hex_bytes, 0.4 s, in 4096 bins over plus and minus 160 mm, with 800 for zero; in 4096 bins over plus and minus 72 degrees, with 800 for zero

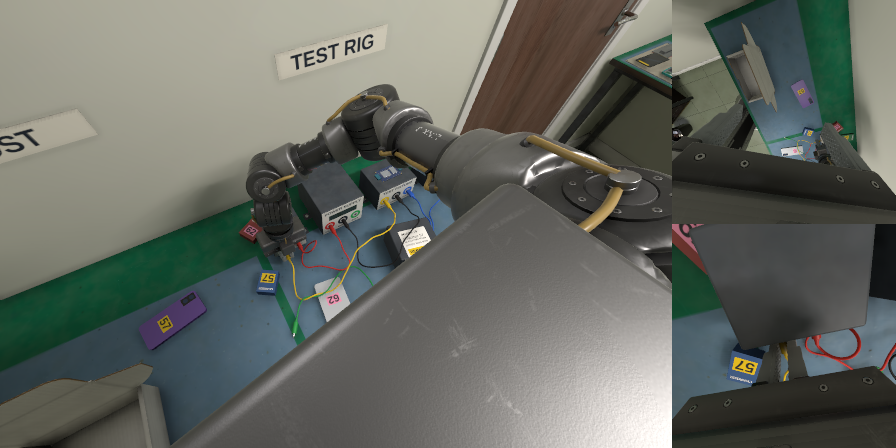R -132 729 378, 0 100 -1, 88 0 48, 11. L -486 290 95, 0 100 0, 4 0 100, 110. Base. Camera 771, 0 84 55, 100 0 0

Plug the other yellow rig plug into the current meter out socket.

8777FF7FE800800800FFF7F77FF800800800800000800800800
